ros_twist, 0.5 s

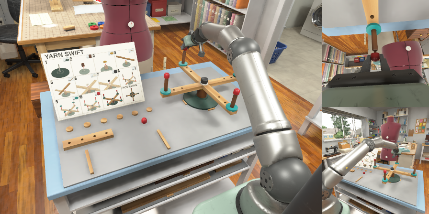R 875 -189 214, 75 0 -67, -1 100 0, 25. Base. Camera -119 446 714, 70 -36 -62, -42 -91 5

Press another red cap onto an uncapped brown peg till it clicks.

twist: {linear: {x: 0.000, y: 0.002, z: -0.033}, angular: {x: 0.00, y: 0.02, z: 0.00}}
gripper: {position: 0.000}
cmd_vel: {linear: {x: 0.000, y: 0.000}, angular: {z: 0.000}}
